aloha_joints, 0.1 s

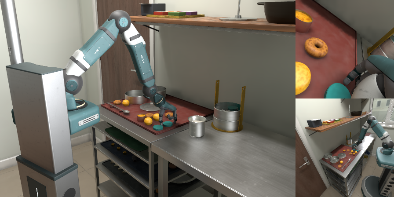R joints 28 39 124 -20 5, 509 -217 22, 3 5 -100, 85 -53 0, 41, tips 15 8 124, 15 85 125, 6 44 74. Torso joints 732. Base. Camera -692 -980 636, 76 57 -32, 59 -80 -2
[0.486, 0.677, 2.164, -0.348, 0.091, 0.43, 0.015, 0.008, 0.124, 0.015, 0.085, 0.125, 0.006, 0.044, 0.074, 0.732, 0.000, 0.000, 0.000]

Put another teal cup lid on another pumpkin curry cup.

[0.486, 0.680, 2.162, -0.349, 0.090, 0.39, 0.015, 0.013, 0.124, 0.015, 0.080, 0.125, 0.006, 0.044, 0.074, 0.732, 0.000, 0.000, 0.000]
